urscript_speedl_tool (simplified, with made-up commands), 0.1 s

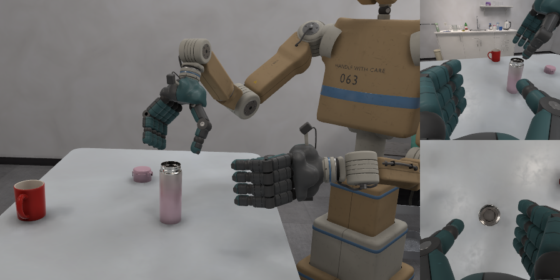R -87 329 1184, -18 90 -40, -91 0 41, 101, tips 0 -65 180, 43 62 183, 14 62 183, -14 62 183, -43 62 183. L 97 355 1011, -98 13 16, 16 0 99, 103, tips 0 66 181, 43 -63 184, 14 -63 184, -14 -63 184, -43 -63 184. Camera 1353, 1 26 96, 100 -3 0

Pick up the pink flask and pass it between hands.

right: speedl(in_tool([-0.042, 0.006, 0.101, 0.00, 0.00, 0.00]), a=5)
right: rq_move(116)
right: set_thumb([0.000, 0.060, 0.000])
right: set_index([0.000, -0.050, 0.000])
right: set_middle([0.000, -0.050, 0.000])
right: set_ring([0.000, -0.050, 0.000])
right: set_little([0.000, -0.050, 0.000])
left: speedl(in_tool([0.000, 0.000, 0.000, 0.00, 0.00, 0.00]), a=5)
left: rq_move(85)
left: set_thumb([0.000, 0.000, 0.000])
left: set_index([0.000, 0.000, 0.000])
left: set_middle([0.000, 0.000, 0.000])
left: set_ring([0.000, 0.000, 0.000])
left: set_little([0.000, 0.000, 0.000])
